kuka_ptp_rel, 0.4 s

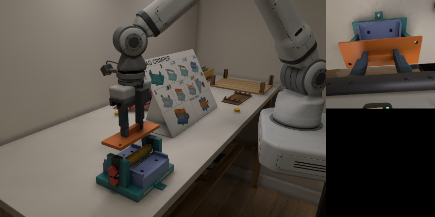R joints -38 34 94 0 53 53, 504 354 146, -1 0 -100, -25 -97 0, 51. Torso joints 481. Base. Camera 235 951 437, 28 -90 -34, -95 -30 2

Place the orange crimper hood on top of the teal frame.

PTP_REL {A1 -0.36, A2 -0.04, A3 0.61, A4 0.00, A5 -0.57, A6 0.36}
GRIP(40.9)
SET_base({forward 0.0, left 0.0, turn_left -0.04})
